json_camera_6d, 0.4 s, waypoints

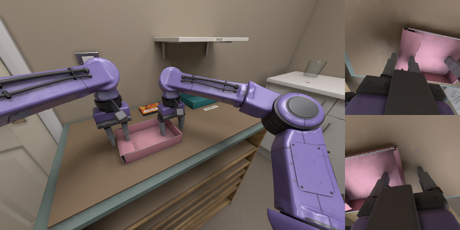R -2 60 533, 2 84 54, 88 -27 39, 79. L -181 81 427, 0 85 52, 87 -26 41, 36. Base. Camera 353, 0 -85 -52
{"right": {"position": [-0.002, 0.060, 0.533], "rotation": [-0.480, -0.465, 0.744, 0.877, -0.274, 0.394], "gripper": 0.079}, "left": {"position": [-0.181, 0.081, 0.427], "rotation": [-0.485, -0.458, 0.745, 0.874, -0.256, 0.413], "gripper": 0.036}, "base": [0.000, 0.000, 0.000]}

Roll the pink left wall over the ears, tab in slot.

{"right": {"position": [-0.002, 0.069, 0.539], "rotation": [-0.484, -0.457, 0.747, 0.874, -0.299, 0.383], "gripper": 0.080}, "left": {"position": [-0.173, 0.089, 0.439], "rotation": [-0.485, -0.452, 0.749, 0.873, -0.195, 0.448], "gripper": 0.034}, "base": [0.000, 0.000, 0.000]}
